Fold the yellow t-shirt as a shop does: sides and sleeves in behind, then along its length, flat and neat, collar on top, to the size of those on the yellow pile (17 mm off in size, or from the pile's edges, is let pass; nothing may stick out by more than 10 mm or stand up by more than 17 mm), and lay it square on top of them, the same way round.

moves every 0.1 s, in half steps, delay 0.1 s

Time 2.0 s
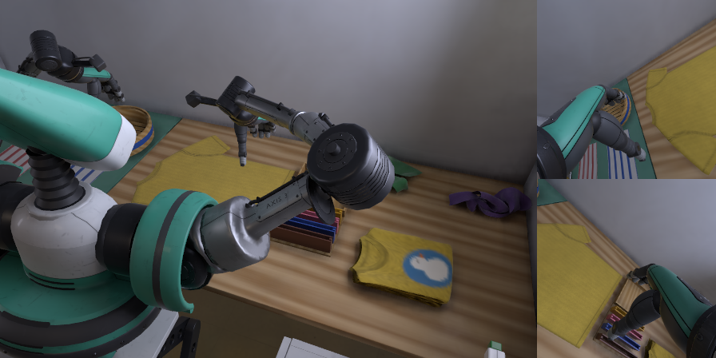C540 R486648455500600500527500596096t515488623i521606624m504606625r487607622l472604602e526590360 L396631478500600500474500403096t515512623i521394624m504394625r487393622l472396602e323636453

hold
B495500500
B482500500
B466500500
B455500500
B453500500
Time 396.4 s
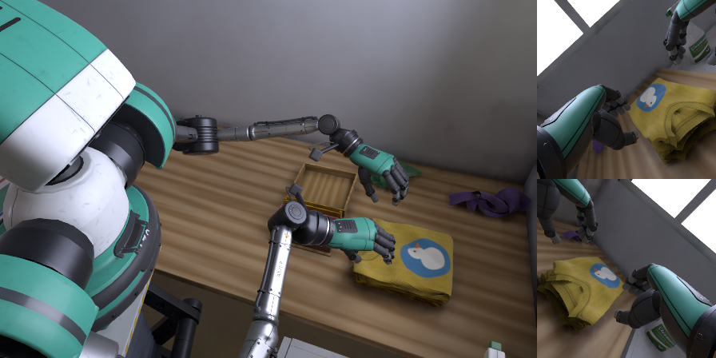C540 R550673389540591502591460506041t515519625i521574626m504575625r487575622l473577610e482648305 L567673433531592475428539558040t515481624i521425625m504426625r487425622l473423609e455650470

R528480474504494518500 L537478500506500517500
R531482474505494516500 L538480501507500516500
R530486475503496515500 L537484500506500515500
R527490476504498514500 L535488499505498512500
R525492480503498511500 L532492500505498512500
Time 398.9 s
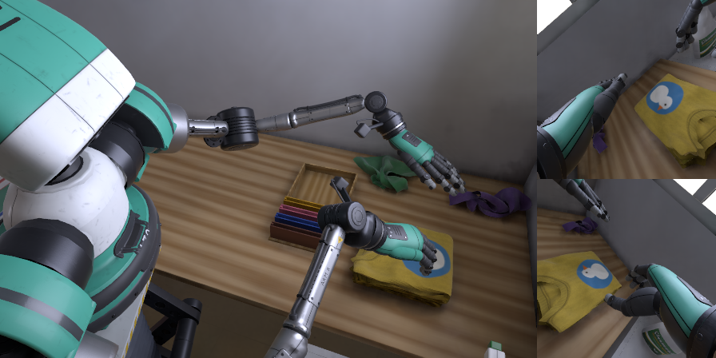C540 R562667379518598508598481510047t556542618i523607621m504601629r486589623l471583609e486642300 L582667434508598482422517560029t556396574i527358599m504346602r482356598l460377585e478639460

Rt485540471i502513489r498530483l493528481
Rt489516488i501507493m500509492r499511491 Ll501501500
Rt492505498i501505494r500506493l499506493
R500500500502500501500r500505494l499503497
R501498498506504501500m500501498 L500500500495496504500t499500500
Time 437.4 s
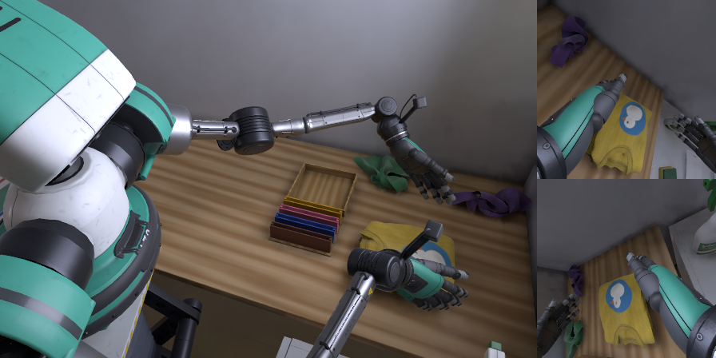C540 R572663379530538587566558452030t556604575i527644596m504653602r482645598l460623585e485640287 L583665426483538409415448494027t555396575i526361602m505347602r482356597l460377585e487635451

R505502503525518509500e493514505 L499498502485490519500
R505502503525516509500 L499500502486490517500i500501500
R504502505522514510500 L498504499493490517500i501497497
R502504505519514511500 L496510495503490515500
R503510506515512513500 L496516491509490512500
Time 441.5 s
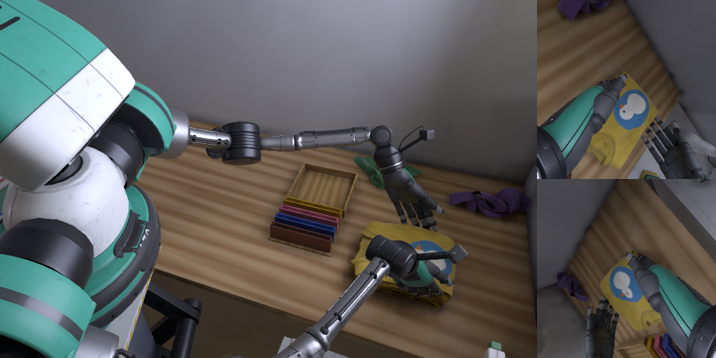C540 R579674392542525587528588462030t556604575i527644596m504653602r482645598l460623585e486641307 L580678413494539408437427473028t555396575i526360601m505347602r482356597l460377585e481645452

hold
hold
hold
hold
R494500483 L504498514
R488498468 L509494528
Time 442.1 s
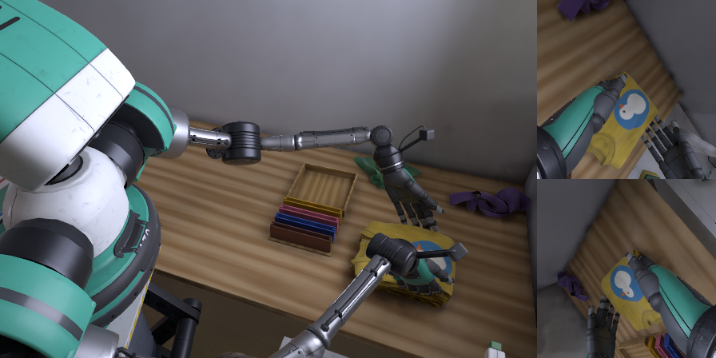C540 R579673393542525587528588462030t556604575i527644596m504653602r482645598l460623585e486641308 L580678413494539408437427473028t555396575i526360601m505347602r482356597l460377585e481645452

R488494464499500497500 L512488532497502498500
R488488468498498492500 L508484530493504496500
R488478473497498485500 L508474530490506494500
R489468475498498478500 L507462532487508490500
R488462480498498476500e490504457 L508454530484510488500
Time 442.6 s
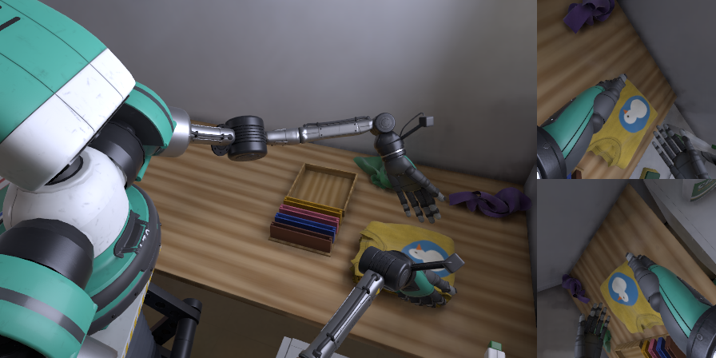C540 R576670384543523587535585460030t556604575i527644596m504653602r482645598l460623585e484644298 L582673422492533406433428480028t555396575i526360601m505347602r482356597l460377585e484641452

R489462482496496475500 L506456526484510488500
R493472487491492479500 L505470519489512487500
R494488490485488485500 L503484515499514486500
R494494494482486487500 L502494513507514483500
R494498494478484490500 L503496511513514482500
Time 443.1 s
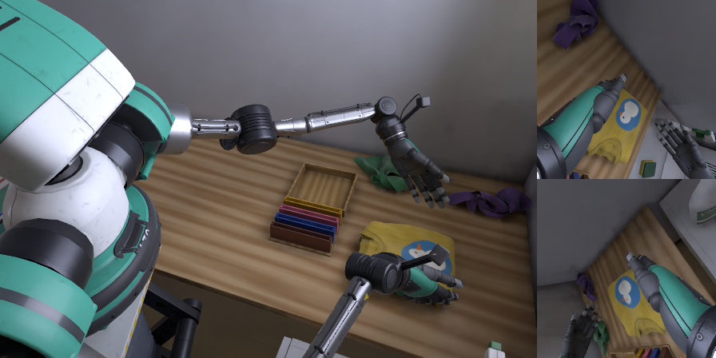C540 R574663380541523588553573457030t556604575i527644596m504653602r482645598l460623585e482644289 L583665427485527405424436494028t555396575i526360601m505347602r482356597l460377585e489633450

R493496496475482491500 L501496510515516481500
R493496496474482490500 L500496509516516479500
R493496496474482490500 L500498509518516480500
R495496497474480490500 L500496509518516480500
R495496497474480490500e513472493 L501496507516518479500
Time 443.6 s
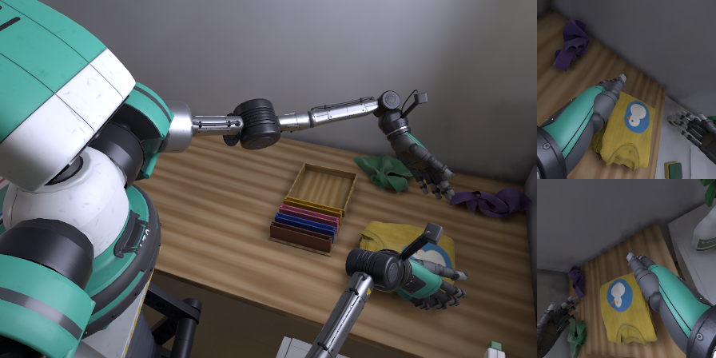C540 R572663379530540587567556451030t556604575i527644596m504653602r482645598l460623585e484640287 L583665430477544413413451498028t555396575i526360601m505347602r482356597l460377585e491629449

R493498496472480489500 L499498506516518479500
R492498498472480489500 L499498506516518479500
R491498500471480491500 L498496508517516478500
R491498500471480491500 L497496505517516478500
R493496501472480489500 L495498504519518479500
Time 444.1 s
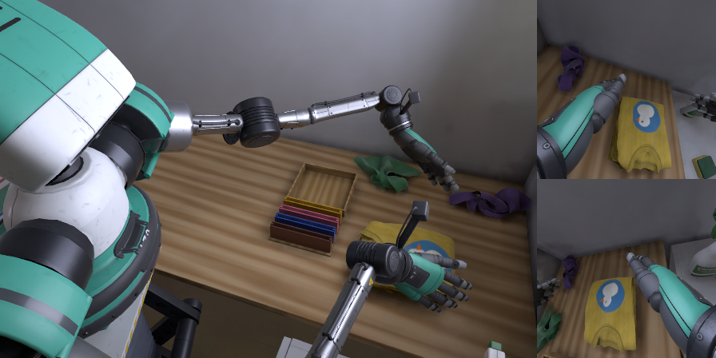C540 R570663378519559578581536453030t556604575i527644596m504653602r482645598l460623585e487633286 L583665432475561425405469507028t555396575i526360601m505347602r482356597l460377585e491629450

R493498501474480490500 L495498504519518479500
R490498501474480490500 L495498504516518479500
R490500501472480489500 L495500504516518479500
R492498502472482489500e510474506 L495498504516518479500
R492500502471482491500 L494500503516518479500
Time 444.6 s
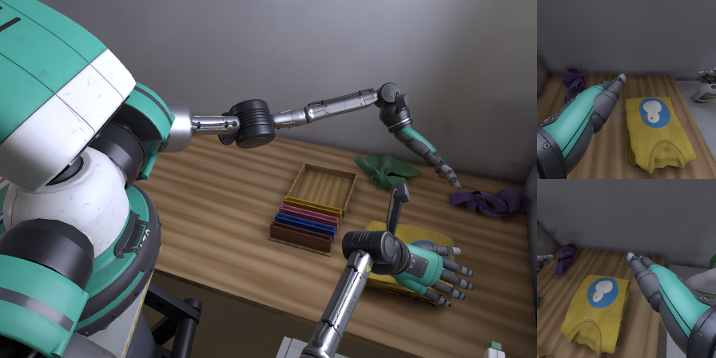C540 R567664378512578562592515463030t556604575i527644596m504653602r482645598l460623585e490627287 L582665435478579443403488521028t555396575i526360601m505347602r482356597l460377585e487632454

R489500503473480492500 L493500501516516479500
R489502503474480490500 L493500501516516479500e483508518
R492502502474482490500 L493502501515516481500
R491502504475484491500 L493502501515516481500
R491504504477484492500 L492504502515516481500
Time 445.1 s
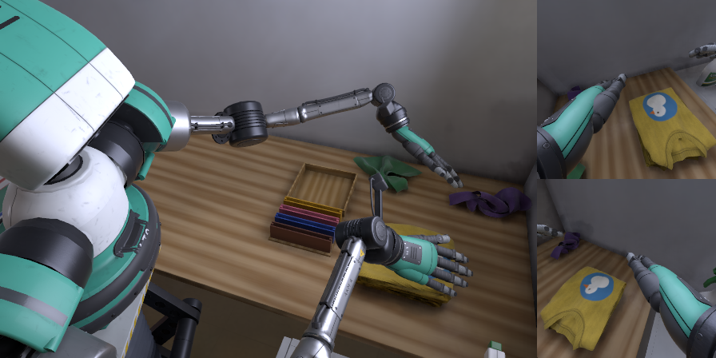C540 R565665378511589545597500477030t556604575i527644596m504653602r482645598l460623585e491623288 L581666435485589457406500533028t555396575i526360601m505347602r482356597l460377585e484634457

R491502504477482492500 L495502502513516482500
R491504504477484492500 L495502502513514482500
R491504504478484490500 L493502501513514485500
R491504504480484491500 L491502500513514485500
R492504502481486494500 L492504498512512484500
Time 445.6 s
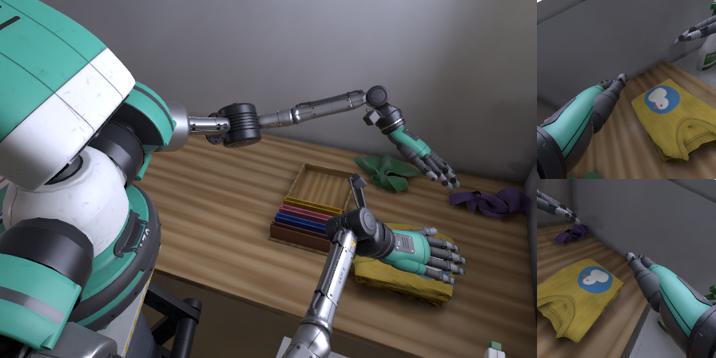C540 R563666379513595527599489493030t556604575i527644596m504653602r482645598l460623585e492620291 L579667436495595471412510547028t555396575i526360601m505347602r482356597l460377585e480637460

R494504503481488494500 L494504499511512485500
R493502505483488493500 L494504499510510487500
R494504503483488493500e505486507 L494504499509510489500
R494506503485490494500 L494504499509510489500
R494504503489492496500 L496502500508508491500
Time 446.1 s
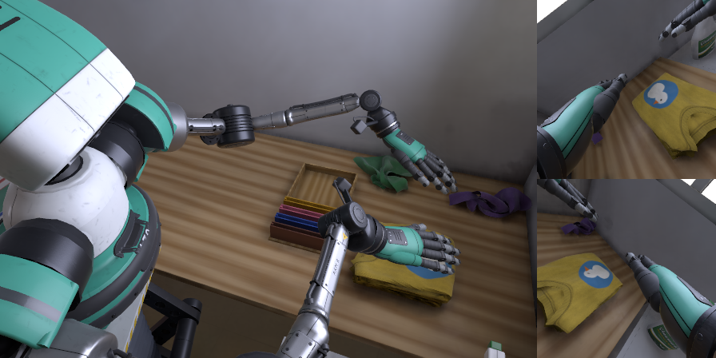C540 R561668379517598513598482507030t556604575i527644596m504653602r482645598l460623585e493617293 L578668437505598480419515557028t555396575i526360601m505347602r482356597l460377585e476639463

R495500502492494498500 L497500501505504496500
hold
R500500500500500500500
L500500500500500500500
R498498499 L497498501
R493494496499500497500 L487494502499500497500
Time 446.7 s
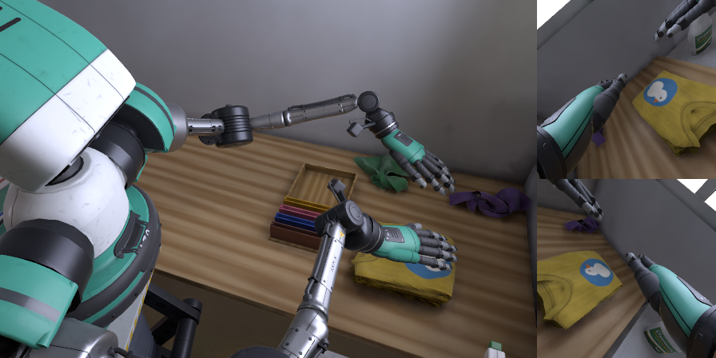C540 R560668379518598509598481511030t556604575i527644596m504653602r482645598l460623585e494616294 L578669437507598483421516560028t555396575i526360601m505347602r482356597l460377585e475640463

R485490494 L477488503498498495500
R480486491498500495500 L470484504498496495500
R476482489497498494500 L463482504498496495500
R475480488497498494500 L459480504498496495500
R474478490497498494500 L456480505498498495500e449490538
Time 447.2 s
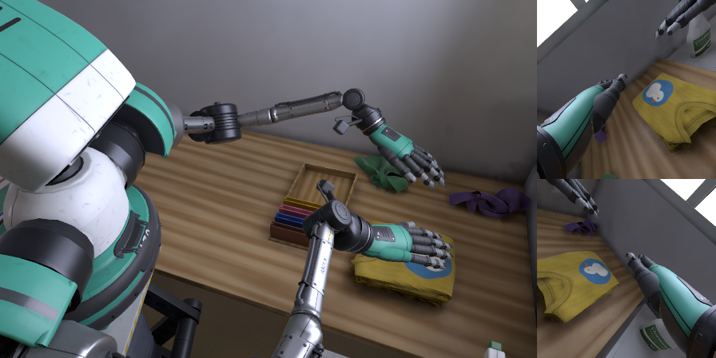C540 R555664377523597507596477512030t556604575i527644596m504653602r482645598l460623585e493615289 L570664438513598482421521557028t555396575i526360601m505347602r482356597l460377585e465641471

R472478489495498493500 L455480507497498494500
R470478488495500493500 L452478508497496494500
R468476487497500494500e496484482 L450476507497496494500
R468474487497498494500e496480479 L450476507498496492500
R469476485495498493500 L450478507498496492500
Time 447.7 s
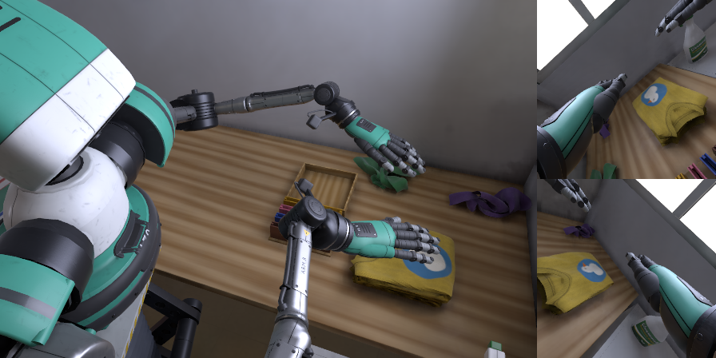C540 R548658374529596505595471513030t556604575i527644596m504653602r482645598l460623585e492612285 L559659440520596481420528554028t555396575i526360601m505347602r482356597l460377585e453637479

R469478485495498493500 L451478505497496494500
R471478486495498493500 L454476504498496495500
R472480489497498494500 L456478505498496495500
R474482490497500494500 L460480505498496495500
R476482489497500494500 L464484507498498495500
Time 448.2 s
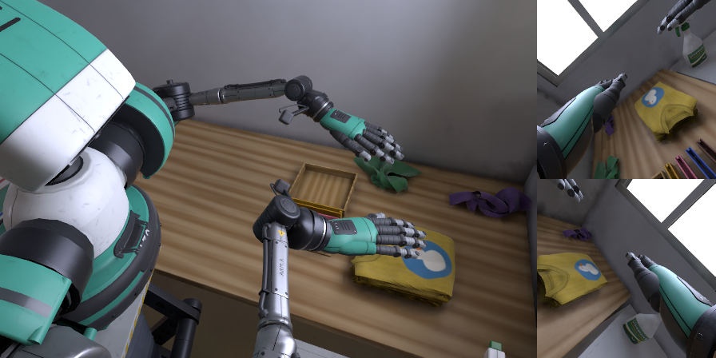C540 R541653370536593502592465516030t556604575i527644596m504653602r482645598l460623585e491609280 L547652441528594481421534550028t555396575i526360601m505347602r482356597l460377585e437633485

R480484491496498495500 L469486506497498496500
R483488493497498496500 L475488504499498497500
R491492495 L485492503
L495496502500498500500
hold
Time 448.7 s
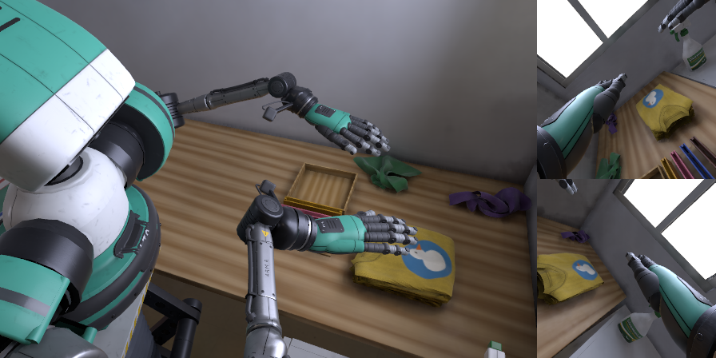C540 R537649368539592500590461518030t556604575i527644596m504653602r482645598l460623585e490608278 L540649442532593480421538548028t555396575i526360601m505347602r482356597l460377585e429639482

hold
L500500500
hold
hold
hold
